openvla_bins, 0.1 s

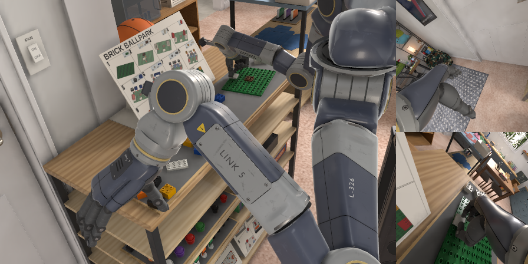R 146 -228 1487, 9 79 60, 43 -58 69, 4, tips 18 33 106, 18 61 108, 6 43 74, -10 41 66, -21 39 60. L -113 136 599, 8 79 60, 95 -25 20, 96, tips 15 12 123, 21 -106 124, 4 -106 125, -13 -107 122, -28 -104 102. Base. Camera 755, -9 -79 -60

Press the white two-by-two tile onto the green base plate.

128 128 128 128 128 128 11 128 128 128 128 128 128 128 128 128 128 128 128 128 128 128 128 128 128 128 128 128 255 128 128 128 128 128 128 128 128 128 128 128 128 128 128 128 128 128 128
